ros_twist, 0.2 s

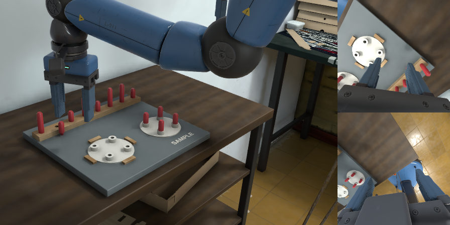R 526 83 239, 0 0 -100, 0 -100 0, 94. L 397 522 104, -1 0 -100, 56 83 -1, 54. Base. Camera -366 613 493, 83 -33 -45, -34 -94 5

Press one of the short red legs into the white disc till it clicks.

right_twist: {linear: {x: 0.000, y: 0.000, z: 0.000}, angular: {x: 0.00, y: 0.00, z: 0.00}}
right_gripper: {position: 0.094}
left_twist: {linear: {x: 0.137, y: 0.050, z: -0.070}, angular: {x: -0.01, y: -0.04, z: -1.30}}
left_gripper: {position: 0.030}
cmd_vel: {linear: {x: 0.000, y: 0.000}, angular: {z: 0.00}}
